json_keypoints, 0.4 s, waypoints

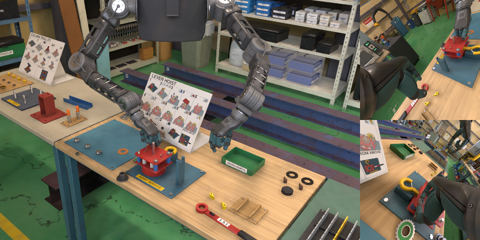R 438 -104 87, 0 -1 -100, 57 82 0, 12, tips 18 28 106, 17 66 108, 6 43 65, -10 41 58. L 667 165 215, -1 0 -100, -32 95 1, 17, tips 15 -25 125, 15 -70 125, 6 -43 74, -10 -40 66. Base. Camera 1833 -68 947, -88 6 -46, 6 100 2
{"right": {"points": [437.2, -102.8, 207.2, 428.7, -116.8, 87.3, 446.9, -90.7, 87.1], "thumb": [17.8, 27.9, 105.6], "index": [17.2, 66.2, 108.3], "middle": [6.3, 43.2, 65.3], "ring": [-9.7, 41.4, 57.8]}, "left": {"points": [668.2, 164.1, 334.6, 661.6, 181.9, 214.7, 673.3, 147.2, 214.5], "thumb": [15.2, -24.8, 124.5], "index": [15.4, -69.5, 125.4], "middle": [6.0, -43.3, 74.3], "ring": [-10.0, -39.9, 65.8]}, "base": [0.0, 0.0, 0.000]}

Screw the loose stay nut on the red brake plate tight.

{"right": {"points": [439.5, -102.2, 207.9, 440.1, -117.7, 87.9, 437.7, -86.4, 88.0], "thumb": [17.5, 28.4, 106.1], "index": [17.3, 66.8, 108.2], "middle": [6.3, 43.2, 71.3], "ring": [-9.7, 40.4, 63.8]}, "left": {"points": [668.2, 164.6, 334.6, 661.4, 182.4, 214.7, 673.2, 147.6, 214.5], "thumb": [15.1, -25.0, 124.5], "index": [15.1, -68.9, 125.4], "middle": [5.9, -43.5, 73.9], "ring": [-10.0, -40.0, 65.7]}, "base": [0.1, 0.0, 0.000]}
